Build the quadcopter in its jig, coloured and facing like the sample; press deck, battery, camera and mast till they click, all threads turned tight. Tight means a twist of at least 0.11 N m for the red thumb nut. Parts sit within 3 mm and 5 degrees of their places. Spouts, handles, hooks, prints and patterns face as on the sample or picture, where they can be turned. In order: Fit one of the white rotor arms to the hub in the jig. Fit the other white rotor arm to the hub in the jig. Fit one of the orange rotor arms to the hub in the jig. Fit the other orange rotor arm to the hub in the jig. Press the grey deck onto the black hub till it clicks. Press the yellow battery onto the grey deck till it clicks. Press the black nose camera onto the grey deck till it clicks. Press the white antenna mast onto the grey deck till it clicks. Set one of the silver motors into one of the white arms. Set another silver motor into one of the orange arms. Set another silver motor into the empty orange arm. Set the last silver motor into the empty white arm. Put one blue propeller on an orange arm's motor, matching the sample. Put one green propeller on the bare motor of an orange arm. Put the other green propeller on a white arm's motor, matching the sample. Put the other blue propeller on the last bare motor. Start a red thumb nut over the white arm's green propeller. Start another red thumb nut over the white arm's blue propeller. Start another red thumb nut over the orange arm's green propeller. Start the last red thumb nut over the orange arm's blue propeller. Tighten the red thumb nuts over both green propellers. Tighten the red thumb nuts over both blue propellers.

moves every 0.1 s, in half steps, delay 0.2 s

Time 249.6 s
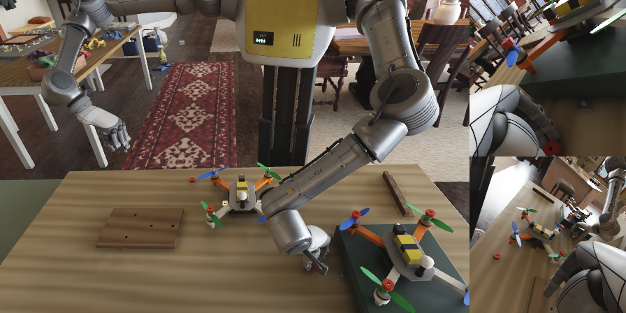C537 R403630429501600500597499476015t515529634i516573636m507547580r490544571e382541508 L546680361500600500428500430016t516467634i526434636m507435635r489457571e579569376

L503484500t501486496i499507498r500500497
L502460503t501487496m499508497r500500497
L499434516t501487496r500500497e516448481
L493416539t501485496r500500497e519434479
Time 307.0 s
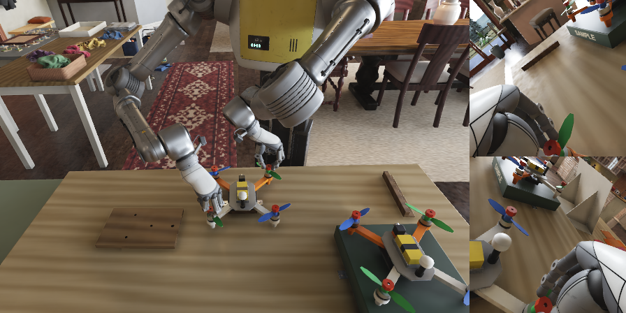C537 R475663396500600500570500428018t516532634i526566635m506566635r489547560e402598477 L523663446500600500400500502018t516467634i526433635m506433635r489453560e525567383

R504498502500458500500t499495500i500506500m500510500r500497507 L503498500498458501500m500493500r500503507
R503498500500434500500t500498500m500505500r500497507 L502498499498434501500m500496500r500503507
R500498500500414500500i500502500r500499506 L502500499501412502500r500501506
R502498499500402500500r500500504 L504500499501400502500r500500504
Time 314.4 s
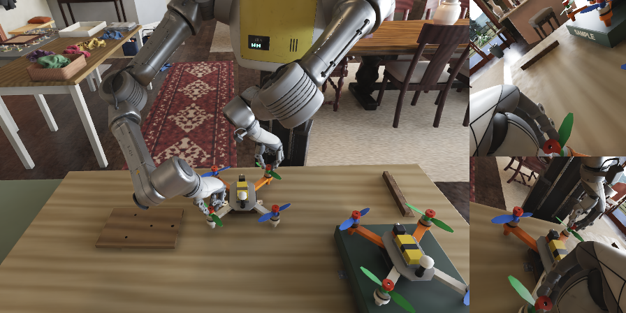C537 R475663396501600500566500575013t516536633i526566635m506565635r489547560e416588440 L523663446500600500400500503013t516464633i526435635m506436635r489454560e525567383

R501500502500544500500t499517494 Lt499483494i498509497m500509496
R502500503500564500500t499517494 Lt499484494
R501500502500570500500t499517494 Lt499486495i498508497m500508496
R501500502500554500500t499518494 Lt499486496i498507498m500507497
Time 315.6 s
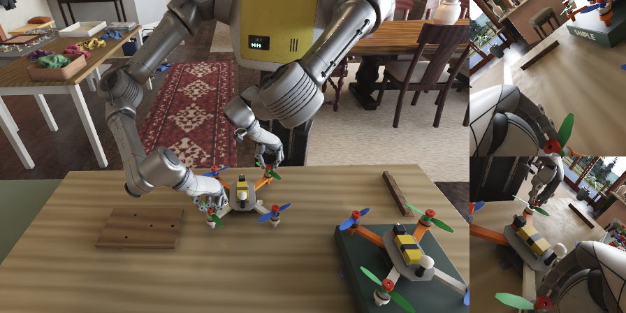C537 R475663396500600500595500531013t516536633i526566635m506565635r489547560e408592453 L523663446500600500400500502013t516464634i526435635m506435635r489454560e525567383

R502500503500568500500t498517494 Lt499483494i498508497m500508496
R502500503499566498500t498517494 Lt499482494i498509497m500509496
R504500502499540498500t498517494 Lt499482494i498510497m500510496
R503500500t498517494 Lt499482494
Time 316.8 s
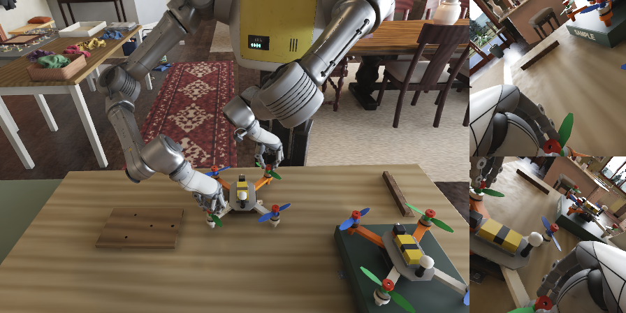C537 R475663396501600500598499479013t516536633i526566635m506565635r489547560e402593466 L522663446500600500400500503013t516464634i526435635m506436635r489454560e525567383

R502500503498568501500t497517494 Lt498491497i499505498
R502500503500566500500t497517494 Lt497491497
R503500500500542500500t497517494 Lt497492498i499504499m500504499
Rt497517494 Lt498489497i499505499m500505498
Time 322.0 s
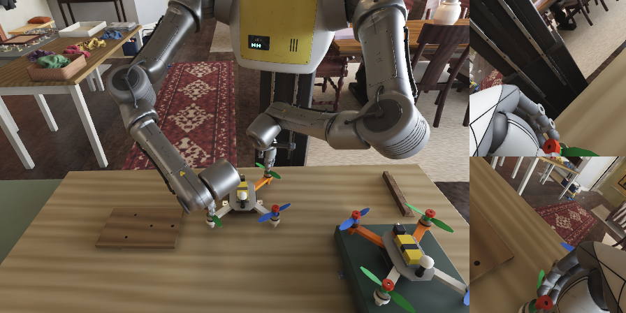C537 R475663396500600500471500596014t516536634i526566635m507567635r489544563e430579422 L522663446499600500462500407013t516464633i526435635m506435634r489456564e563574367

Rt501518494i498492498m499491497r500501498 L502500503499602498500t501483494r500499498
Rt501519493i498491497m499490496r500502499 L502500503499596498500t500483494m500508497
Rt501519493 L502498503497582500500t500484495r500498499
Rt501518493 L501498502497562500500t500484495i498509497
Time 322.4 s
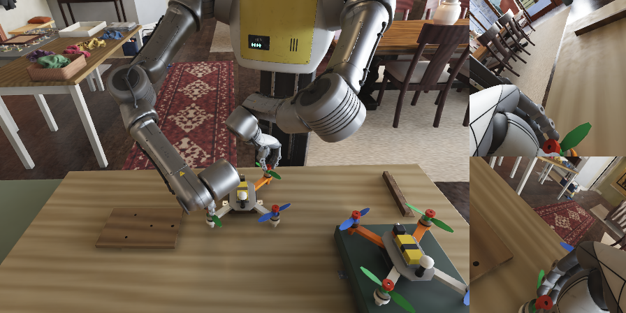C537 R475663396500600501471499596013t516537634i526566635m507566635r489546560e430579422 L523663446499600501410500457013t516464633i526435635m506435634r489455561e537568376

Rt501518494 L501500502499534498500t500484495m500507497
Rt500518494 L501500502499512498500t500484495
Rt500518494 Lt500485495i498508497
Rt500518494 Lt500485495
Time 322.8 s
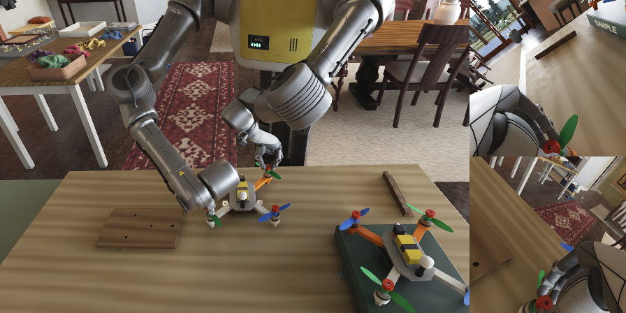C537 R475663396500600501471500596013t516537634i526566635m507566635r489547560e430579422 L522663446500600500401500485013t516464634i526435635m506435635r489453560e528567381

Rt500518494m500491497 Lt500485495i499508497
Rt500518494 Lt500485495
R504498502t500517494i498492498m500492497 L504500502t500484494i499509497
Rt500517495 L506500501t499483494
Rt500516495 Lt499483494
Rt500515495i499493498m499493497 Lt499482494i498510497m500508497
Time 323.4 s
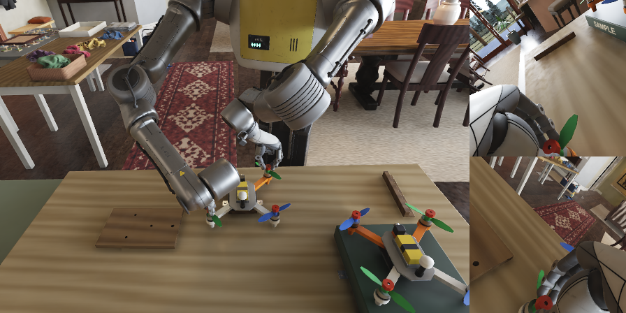C537 R475663396500600500471500596014t516536634i526566635m507566635r489547560e430579422 L523663446500600500401500485013t516464633i526435635m506435634r489453560e528567381

Rt500514496i499494498 Lt499482494
Rt499512496m500494497 Lt499482494
R504498502500516500500t499511497i499495499m500495498 Lt499482494
R504498502500544500500t499511497 Lt499483494i498509497m500507497
R501500502500564500500t499511497 Lt499483494
R501500502500570500500t499510497i499496498m500496498 Lt499483495
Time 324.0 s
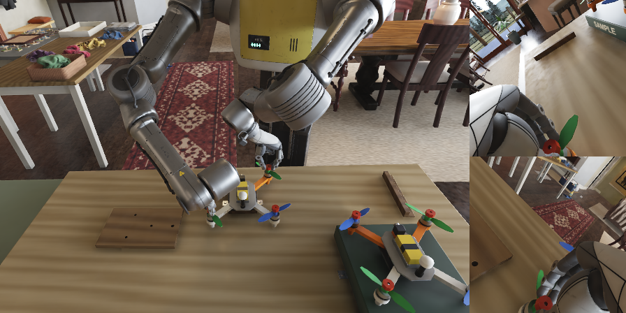C537 R475663396500600501480500598014t516536634i526566635m507566635r489547560e428580424 L523663446500600500401500485013t516464633i526435635m506435635r489453560e528567381

R501498502500554500500t499509497 Lt499484495
R501500502499526498500t499509498i498497499m500496499 Lt499484495
Rt499511497i498497499m499495498 Lt499484495m500506498
R503498500498502501500t500516495i498495499m499492497 Lt498485495i499508497
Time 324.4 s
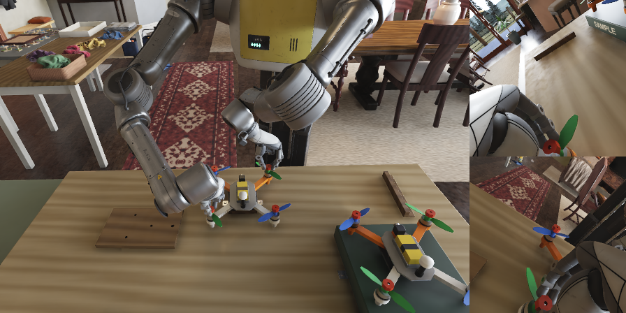C537 R475663396500600501522499598015t516535634i526565635m507567635r489547560e424583429 L523663446500600500401500485013t516465634i525435635m507435635r489453560e528567381

Rt500515495 Lt498485495
Rt500514495 Lt498486495
R504498502t500522492i499491497m499488495r500499501 Lt499493498i499504499m500503499
Rt502531487i498486495m499484493 Lt500500501i499500500m500501500
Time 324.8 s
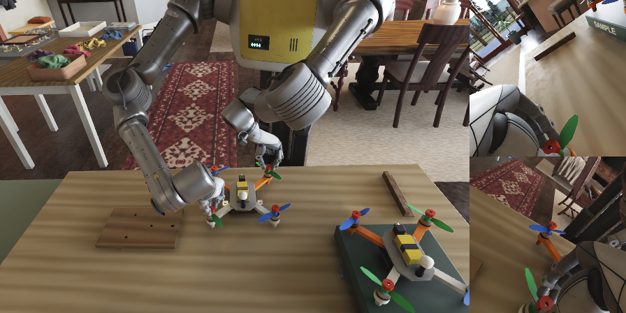C537 R475663396500600500523500597014t516536634i525565635m507567635r489547560e423583430 L523663446500600500401500485013t516465634i526436635m507435635r489453560e528567381

R504500502500516500500t502533485i498486494m499484492 Lt500501500i500499500m500499500
R501500502500544500500t502533485m499483492r500500499 Li500499500
R500498503500548500500t502532486i497487495m499484493 L503500500t500500499i500499500m500499500
R500498503500526500500t502531486 L501500502500498500500t500501500i500499500m500499500
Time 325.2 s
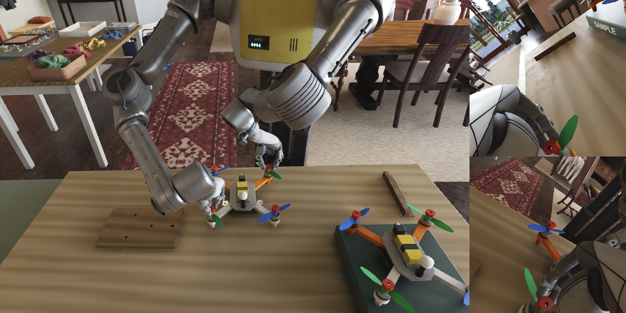C537 R475663396500600500527500596013t516536634i526563635m506566635r489546561e423584430 L523663446500600500401500485016t516466634i526434635m507434635r489453560e528567381

Rt501530487 L503500500500488500500t499505500i500495500m500494500
Rt501528488i496488495m500485493 L504500499500472500500t499507500i500491500m500491500r500502505
Rt501527489 L504498499500448503500t499505500i500493500r500503507
Rt500526490i497489496m500487494 L503498500500424503500m500498500r500503507
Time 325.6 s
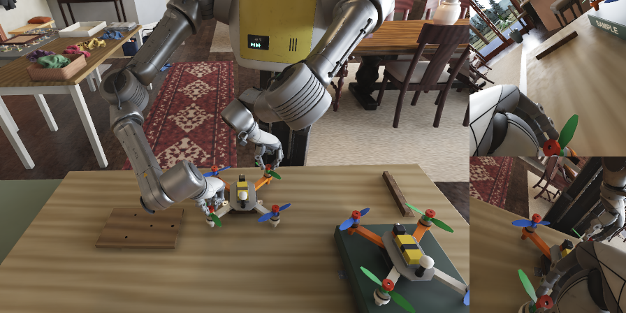C537 R474663396500600500547500588011t516537634i527564635m506566635r489546560e420585434 L523663446500600500402500479023t515469634i526431635m507430635r489453561e531567379

Rt500525490 L503498500500406500500r500501506
Rt500525490 L503500500500396500500i500501500
Rt500524490 L504500499501392502500
Rt500524491m500487495 L503500500502390503500r500500501
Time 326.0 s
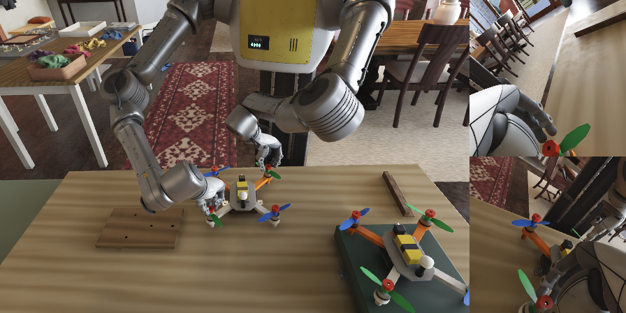C537 R475663396500600500547500589012t516537634i527564635m506566635r489546560e419585434 L523663446500600499431500428031t515473634i526425635m507426635r489457569e552572370

Rt500524491 L504498502501390502500
Rt500524491 L504498502501390502500
Rt500523491i496490496m500487494 L504500502500390503500
Rt500523491m499488494 L504500502500390503500e691604608
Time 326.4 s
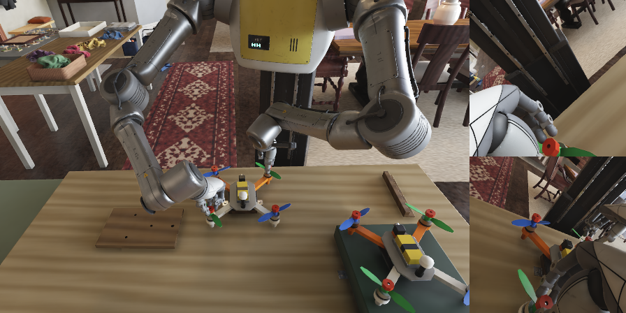C537 R475663396500600500547500588012t516537634i527564635m507566635r489546560e419585434 L523663446501600500505499400031t515473634i526426635m507426635r489457571e587583370

Rt500522492m499488495 L505500504500402503500
Rt500523492 L504500502500420503500
Rt500524491m500487495 L501500502497448502500
Rt500525490 L500500503497476502500
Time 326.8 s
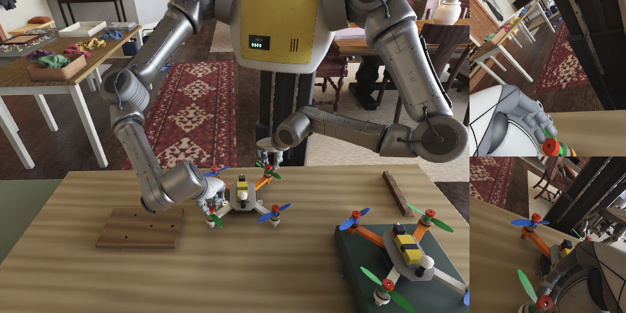C537 R475663396500600500547500588012t516537634i526564635m507566635r489546560e419585434 L524663446501600501572500431031t515473634i526426635m507426635r489457571e619602393

Rt500525491m499488495
Rt500524491 L500498500
Rt500524491i498490497
R504498502500500500500t499523491 L500500503t500498500i500503500m500503500
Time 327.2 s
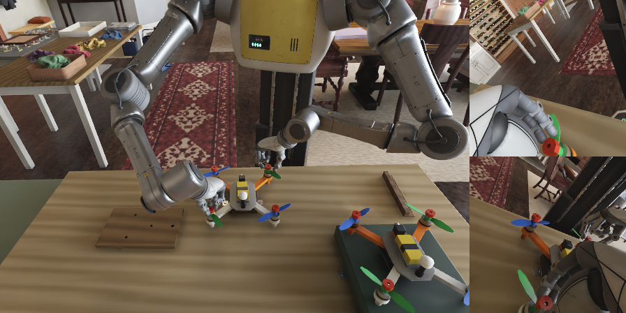C537 R475663396500600500547500589012t516537634i526564635m507566635r489546560e420585434 L523663446500600500583500444031t515473634i526426635m507426635r489457571e624605399

R504498502500496500500t499523491 L498500504500502500500t501494500i500505500m500504500
R503498500500492500500t499522491 L496498505t501491500m500504500
R504500499500490500500t499521492i497491497m500489495 Lt500497500i500505500m500504500
R504500499500492500500t499520492 Lt500498500i500504500m500504500
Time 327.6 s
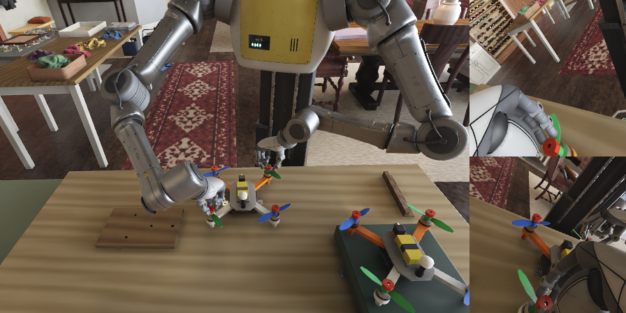C537 R475663396500600501544500590012t516537634i527564635m506566635r489546560e420585433 L523663446500600500582500443024t515469634i526430635m507429635r489457571e623605399

Rt499520493 Lt500498500m500504500
R502498503t499521492m500490495 L501500502500510500500t501489497i499505498m500504498r500500499
Rt499522492m500489495 L501500502500524500500t502481494i498508497m500507497r500500497
Rt499522492 L500500500500544500500t501485495m500505497
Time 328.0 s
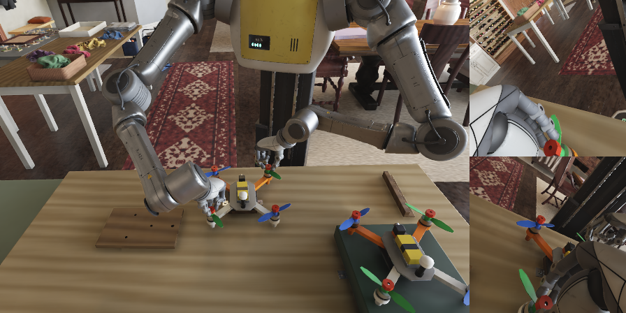C537 R475663396500600501539499592013t516536634i526564635m507566635r489546560e421585432 L523663446500600500582500442017t516466634i526433636m507433635r489457571e622605397

Rt499522491i497491496 L500498500500564500500t501484495i498509497m499506497r500500497
Rt499522492 L500498500500580500500t501482493i498511496m499508496r500500497
Rt499522492 L500498500499588498500t502478492i498512496m499509496r500500497
Rt500526490i497489496m499488495 L500498500500592497500t502476490i498514495m500510495r500500497e332404418
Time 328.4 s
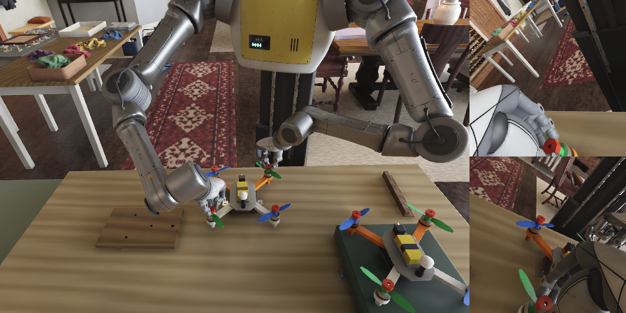C537 R475663396500600501539499592013t516536634i526564635m507566635r489546560e421585432 L523663446499600500555500416013t516464633i525434635m506434634r489457567e604592378

Rt500528489i497488496m499487494 L501498502500592497500t502472488i498516494m500512495r500499497
Rt500528489 L501496502500582497500t502473488i497515494r500499497
Rt500528489 L501496502500568497500t502473489i497516494m500512495r500499497
Rt500527489 L502498503500546497500t501475490i497515495r500499498
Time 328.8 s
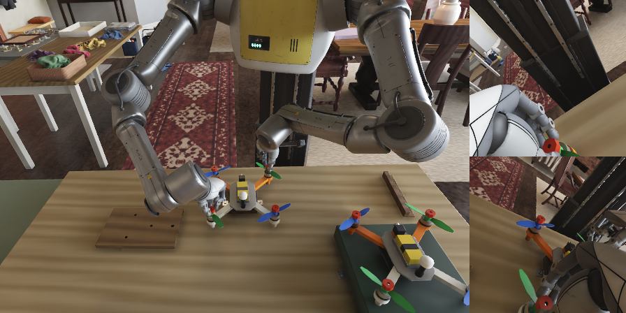C537 R475663396500600501539499592012t516537634i526564635m507566635r489546560e421585432 L523663446499600499491499400012t517462633i526434635m506435634r489456563e571575366

Rt499526489 L504498502500520500500t501476491i498514495m500511496
Rt499525491i497489496m499488495 L503498500t501478492i497513496m500509496r500498499
Rt499524491 Lt500481493i497511496m500508497
Rt499524491 Lt500483494i498510497m499507497
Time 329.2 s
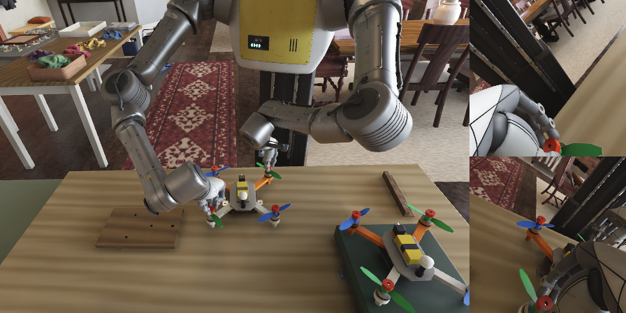C537 R475663396500600501539499592012t516537634i526564635m507566635r489546560e421585432 L523663446499600500465500406012t516463633i526434635m507435634r489455561e562571367

Rt499523491i498490496m500489495 Lt500485495i498509497m499506497
Rt499518494i498492497m500491496 L502498503500506500500t499486496m500505498
Rt499506498i499497499m500497499 L502500503500530500500t499487496i498508497
Rt500499500i499500500m499500500 L501500502499554498500t499485495i499509497
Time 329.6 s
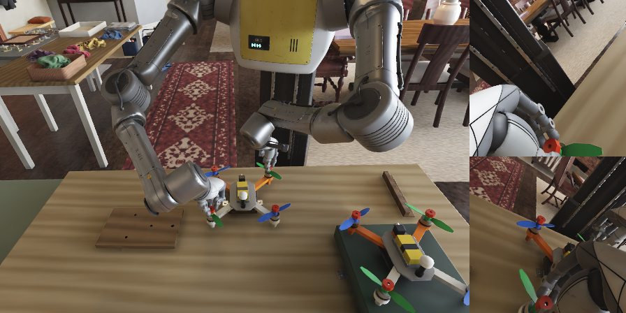C537 R475663396500600501539499592013t516536634i526564635m507566635r489546560e421585432 L523663446500600500464500407013t516464633i526434635m506435634r489453560e561571367

Ri500501500m500501500 L500498503499568498500t499485495
Ri500502500 L498498504500566500500t499485495m500506498
Rt500500499i500502500m500501500 L500498503500542500500t499484495
Rt500498500i499504500m500503500 Lt499485495
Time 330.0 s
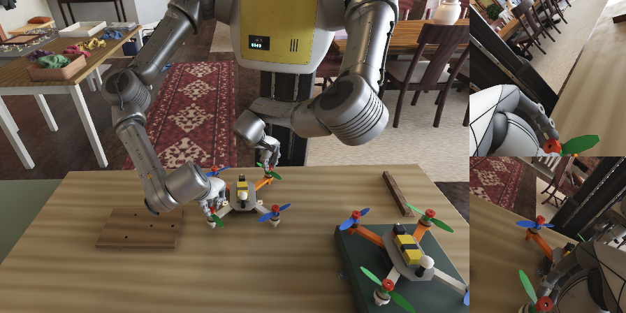C537 R475663396500600501540499592016t516534634i526565635m507567635r489546560e421585432 L523663446500600500431500428013t516464634i526434635m507435634r489453560e544568371

Rt499493500i499508500m500507500r500499503 Lt499485495
Rt499492500i499510500m500508500r500498506 Lt499485495
Rt499495500i500506501m500504500r500497507 Lt499485495i498508497
Ri500502501r500498507 Lt499486495
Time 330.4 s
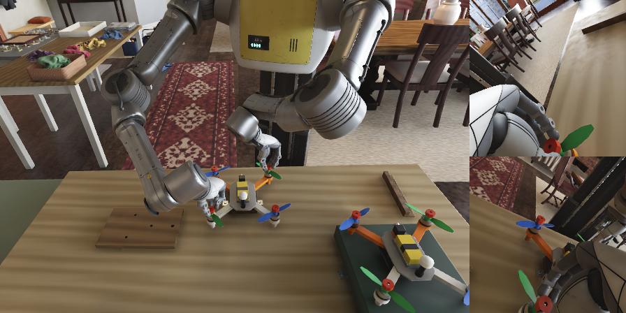C537 R475663396500600501540499592026t515530634i525571635m507572635r489545562e421585432 L523663446500600500422500437013t516464634i526434635m507434635r489453560e542567372

Rr500500505 L502500503500516500500t499486495
Ri500499500 L502500503500544500500t499485495
Rr500500502 L502498503498562501500t499484494
L502498503497568500500t499482494i498509497m499507497
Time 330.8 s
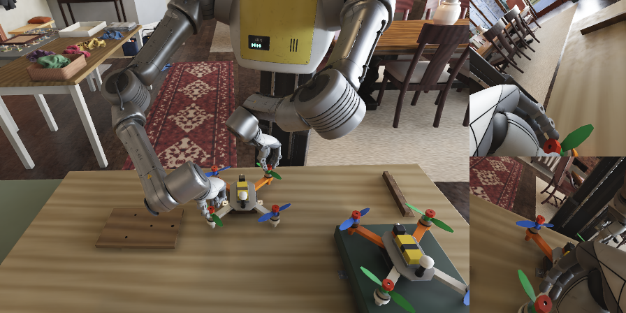C537 R475663396500600501540499592032t515527634i525575636m507575635r489543570e421585432 L523663446500600500417500444013t516464634i526434635m507435635r489453560e537567375

L500498503499554498500t499482494
L501498502500528500500t499482494i498510497
L503500500t499482494
Lt499482494
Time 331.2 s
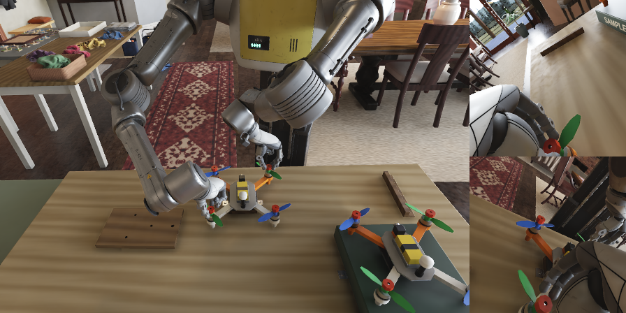C537 R475663396500600501540499592032t515527634i525575636m507575635r489543571e421585432 L522663446500600500401500483013t516463633i526434635m506435635r489453560e526565381

Lt499483494
Lt498484494
Lt499488496i498507498m500505498
Lt499496499i499502499m500502499
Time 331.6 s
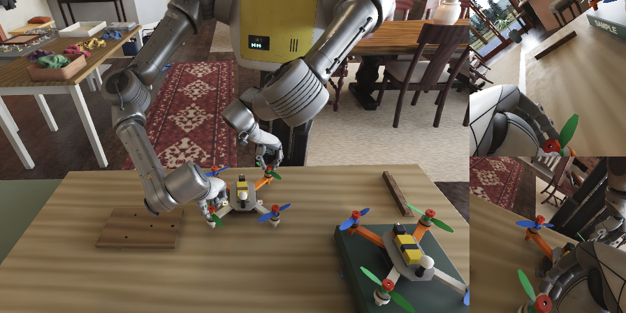C537 R475663396500600501540499592032t515527634i525575636m507575635r489543571e421585432 L523663446500600500401500484013t516463633i526434635m506435635r489453560e526565381

Lt500500499i500499500m500499500
Lt500501500
L503498500500498500500i500499500m500499500
Li500499500m500499500
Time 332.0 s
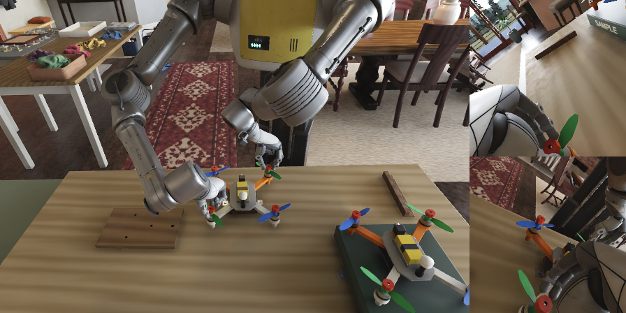C537 R475663396500600501540499592032t515527634i525575636m507575635r489543571e421585432 L523663446500600500401500484016t516465633i526433635m506433635r489453560e526565381

L504500502500496500500t500502500i500497500m500497500
L504500502498482501500t499506500i500493500m500493500r500501503
L503498500498460501500m501492500r500501505
L504498499500436500500t499505500i500497500m501496500r500501506
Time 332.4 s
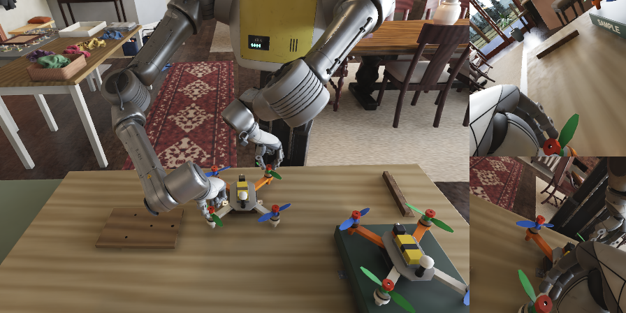C537 R475663396500600501540499592032t515527634i525575636m507575635r489543571e421585432 L523663446500600500402500478022t516468634i526429635m506430635r489453561e528565380

L506500498500414500500r500501506e594512449
L504500499501400502500r500501505
L504498499501394502500r500502504
L503498500501390502500
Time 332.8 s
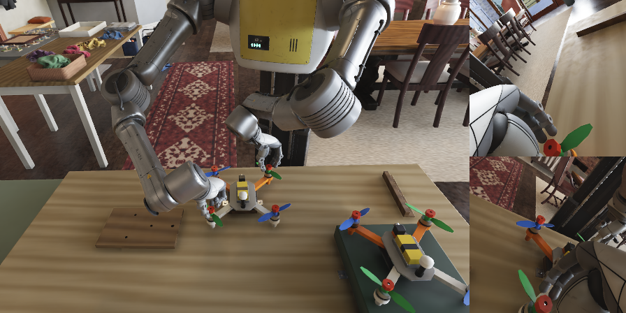C537 R475663396500600501540499592032t515527634i525575636m507575635r489543571e421585432 L523663446500600499432499427030t515472634i526426635m507426635r489455569e546568371

L504500502501390502500
R501498502 L504500502501390502500r500500501
L504498502501390504500e701592549
L505498504500392503500
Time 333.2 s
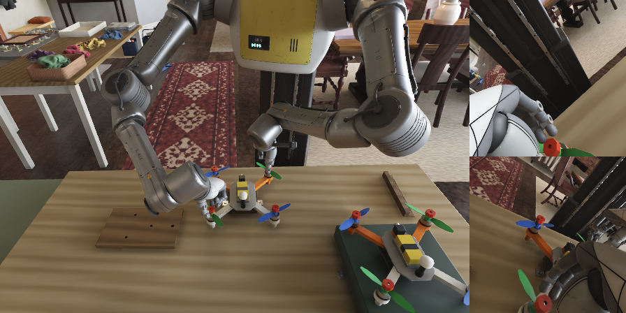C537 R475663396500600501540499592032t515527634i525575636m507575635r489543571e421585432 L523663446501600499507499400030t515473634i526426635m507426635r489457571e580579367

L505500504500394503500
L502500503500410503500
L502500503497432502500
L500500503497462502500
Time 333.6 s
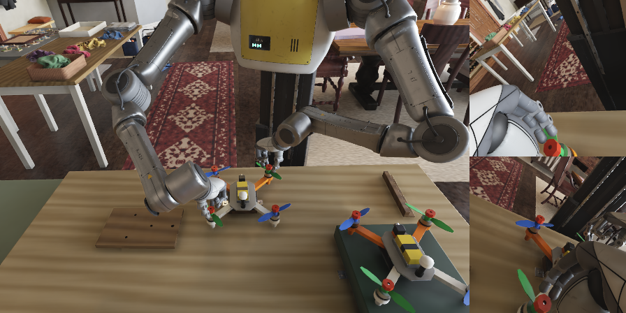C537 R476663396500600501540499592032t515527634i525575636m507575635r489543571e421585432 L524663446501600501573500432030t515473634i526426635m507426635r489456571e617600389

hold
hold
hold
hold
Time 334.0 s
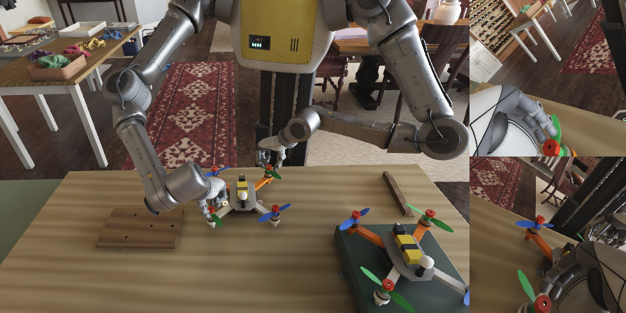C537 R475663396500600501540499592032t515527634i525575636m507575635r489543571e421585432 L524663446500600500584500445030t515473634i526426635m507426635r489456571e623604398

hold
hold
L498498504
hold
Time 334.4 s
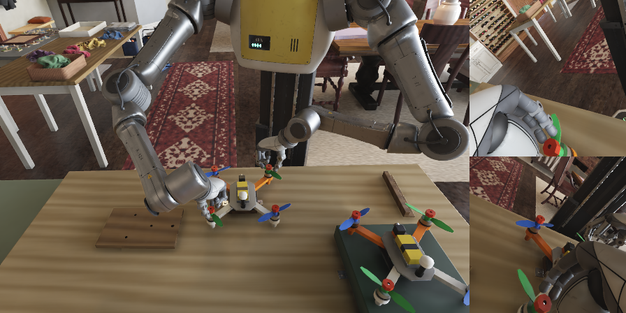C537 R475663396500600501540499592032t515527634i525575636m507575635r489543571e421585432 L524663446500600500584500445030t515473634i526426635m507426635r489456571e623605398

hold
hold
L500498503500502500500i500501500
L500498503500504500500t501496501i500505500m500504501
Lt501493501m500507501
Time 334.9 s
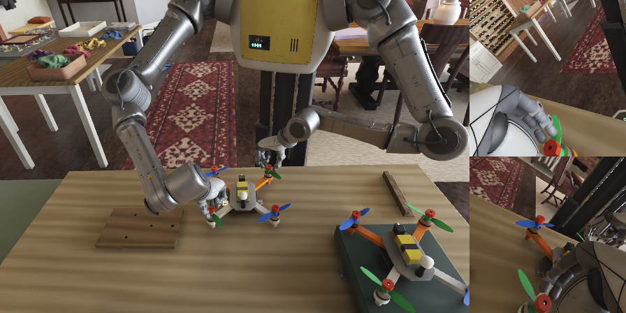C537 R475663396500600501540499592032t515527634i525575636m507575635r489543571e421585432 L523663446500600500583500445030t515473634i526426635m507426635r489456571e623605398

L501500502t501496500i500505500m500504500
Lt501495500i500505500m500505500
L501500502500504500500t500497499i499501500m500502499
L500498503500520500500t501490497i499503499m500505498r500500498
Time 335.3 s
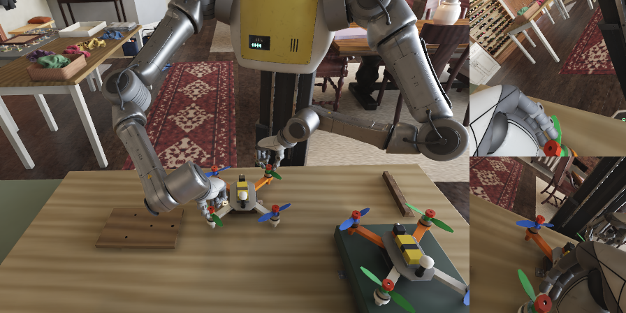C537 R475663396500600501540499592032t515527634i525575636m507575635r489543571e421585432 L523663446500600500582500443020t516467634i526432635m507431635r489456571e623604398

L498498501500540500500t501485495i499505498m499507497r500500497
L498500501500564500500t501487496r500500497
L498498501500586500500t501487496i499506498m500509497r500500497
L498498501500600497500t501485496i499507498r500500497e324390384
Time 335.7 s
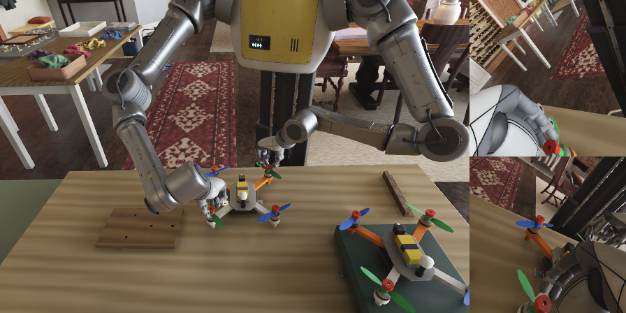C537 R475663396500600501540499592032t515527634i525575636m507575635r489543571e421585432 L523663446499600499569500427014t516464633i525434635m506433635r489456569e612596384

L498498501500606497500t501483495i499508498m500510496r500500497
L500498503500610497500t501482494r500500497e291392449
L500498503500610497500t501482494r500499497
L501498504500610497500t501483494i498507497r500499497
